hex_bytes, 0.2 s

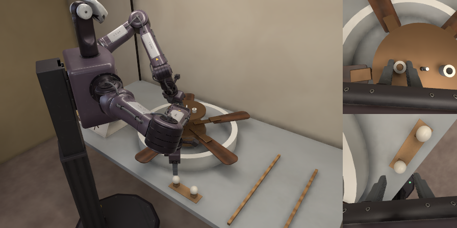R -16 825 872, 0 100 0, -3 0 -100, 54. L 13 737 1273, 28 86 41, 83 0 -56, 24. Base. Camera 944, -2 53 85, 100 4 0

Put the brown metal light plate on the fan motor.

8008008008008008008167F27FD819800800800FFF800800800
